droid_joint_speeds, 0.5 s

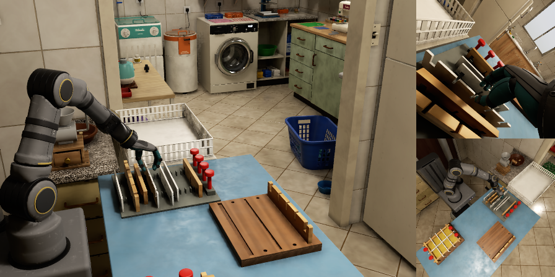R joints -46 21 9 111 -62 41 101, 400 317 89, 6 0 -100, 100 -2 6, 21, tips 12 22 105, 20 56 105, 6 56 105. Torso joints 578. Base. Camera 190 -1015 752, 28 88 -39, 95 -31 -2

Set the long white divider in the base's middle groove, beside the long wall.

[-0.02, 0.08, -0.04, 0.03, -0.12, -0.09, 0.14, 0.74, 0.000, 0.000, 0.000, 0.000, 0.000, 0.000, 0.000, 0.000, 0.000, 0.000, 0.000, 0.000, 0.000]
